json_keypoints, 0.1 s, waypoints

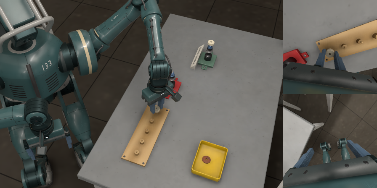R 417 -7 91, 0 0 -100, 0 -100 0, 110. L 350 405 38, -1 0 -100, 21 -98 0, 27. Base. Camera 1065 40 1046, -60 25 -76, 38 92 0
{"right": {"points": [416.7, -6.9, 210.6, 416.7, 58.1, 90.6, 416.7, -71.9, 90.6]}, "left": {"points": [351.1, 405.0, 158.0, 354.6, 382.2, 37.9, 344.6, 428.0, 38.1]}, "base": [0.0, 0.0, 0.000]}

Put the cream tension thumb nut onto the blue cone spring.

{"right": {"points": [416.6, -6.8, 211.1, 416.6, 58.1, 91.1, 416.6, -71.9, 91.1]}, "left": {"points": [351.0, 405.0, 163.1, 351.9, 395.1, 43.0, 347.3, 415.1, 43.1]}, "base": [0.0, 0.0, -0.001]}
